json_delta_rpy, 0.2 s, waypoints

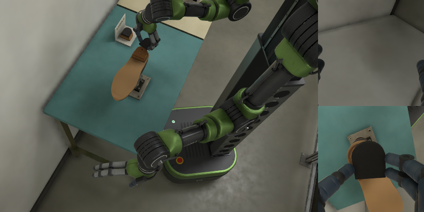R 388 -178 294, -7 8 -99, -68 72 11, 41, tips 0 -32 145, 12 27 146, -12 27 146. L 554 389 338, 67 1 -74, -72 22 -65, 126, tips 0 75 145, 12 -74 147, -12 -74 147. Base. Camera 550 600 1293, -16 -43 -89, -99 13 11

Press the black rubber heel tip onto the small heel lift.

{"right": {"position": {"x": 21.1, "y": 15.2, "z": -16.9}, "rotation": {"roll": -3.3, "pitch": -3.8, "yaw": 16.1}, "grip": 0.21, "thumb": {"thumb_x": 0.0, "thumb_y": 4.2, "thumb_z": -0.6}, "index": {"index_x": 0.0, "index_y": -2.2, "index_z": -0.1}, "middle": {"middle_x": 0.0, "middle_y": -2.2, "middle_z": -0.2}}, "left": {"position": {"x": -0.5, "y": -0.1, "z": 0.3}, "rotation": {"roll": 0.0, "pitch": -0.1, "yaw": 0.0}}}
